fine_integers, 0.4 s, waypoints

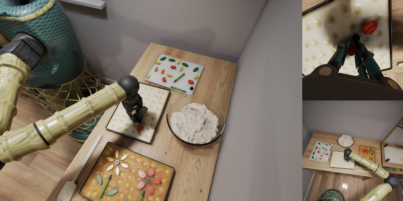R 638 -307 43, 1 0 -100, -69 -72 0, 27. Camera 836 -698 802, -15 54 -83, 98 22 -4
63810,-30676,4306,29172,-11650,103,2651

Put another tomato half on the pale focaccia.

66364,-27410,7428,29238,-11525,120,2654
